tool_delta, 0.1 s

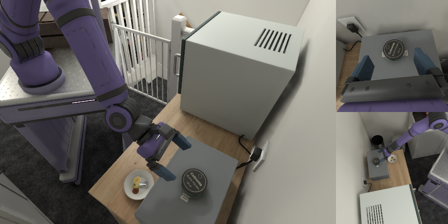R 32 445 240, 75 54 -38, -45 0 -89, 94. Camera 1493, 1 73 69, 100 -2 0

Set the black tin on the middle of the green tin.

R499501462500501501500
